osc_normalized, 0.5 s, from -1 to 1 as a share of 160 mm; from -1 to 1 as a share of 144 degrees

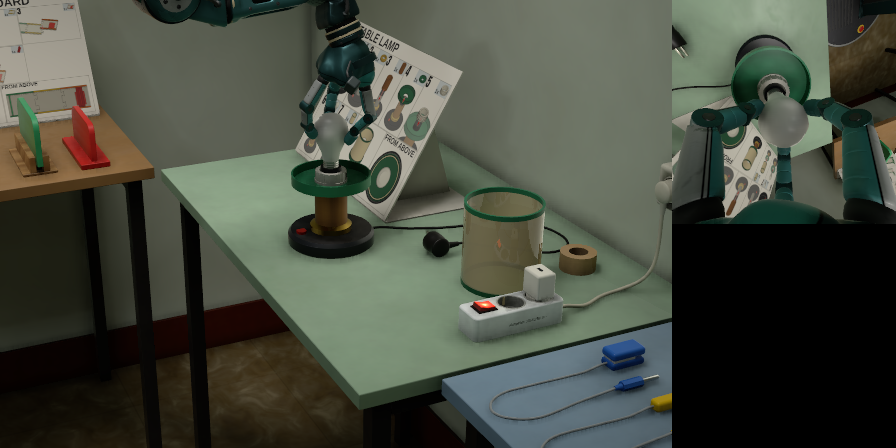R 624 15 1006, -16 19 -97, -62 74 25, 53, tips 0 -35 152, 30 17 152, -30 18 152. Base. Camera -141 -1592 1605, 40 83 -40, 90 -44 0

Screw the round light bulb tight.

[-0.007, 0.004, -0.005, 0.001, 0.001, -0.426, 0.49, 0.000, 0.004, 0.006, 0.000, 0.000, 0.000, 0.000, 0.000, 0.000, 0.000, 0.000, 0.000]
